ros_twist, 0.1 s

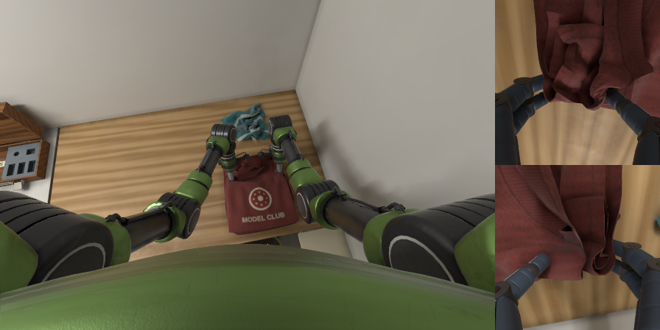R 490 -126 82, 10 2 -99, 98 16 10, 65, tips 0 -42 145, 12 41 147, -12 40 147. L 455 77 84, 11 2 -99, -98 -16 -11, 65, tips 0 42 145, 12 -40 146, -12 -41 146. Base. Head 0 68. Camera 93 0 1025, 37 0 -93, 0 -100 0

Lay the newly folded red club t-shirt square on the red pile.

right_twist: {linear: {x: 0.001, y: -0.001, z: 0.020}, angular: {x: 0.07, y: -0.39, z: 0.00}}
right_gripper: {position: 0.069}
right_thumb: {thumb_x: 0.000, thumb_y: 0.000, thumb_z: 0.000}
right_index: {index_x: 0.000, index_y: 0.000, index_z: 0.000}
right_middle: {middle_x: 0.000, middle_y: 0.000, middle_z: 0.000}
left_twist: {linear: {x: -0.002, y: -0.004, z: 0.023}, angular: {x: 0.06, y: -0.34, z: 0.00}}
left_gripper: {position: 0.069}
left_thumb: {thumb_x: 0.000, thumb_y: 0.000, thumb_z: 0.000}
left_index: {index_x: 0.000, index_y: 0.000, index_z: 0.000}
left_middle: {middle_x: 0.000, middle_y: 0.000, middle_z: 0.000}
cmd_vel: {linear: {x: 0.000, y: 0.000}, angular: {z: 0.00}}
head: {pan: 0.00, tilt: 0.00}
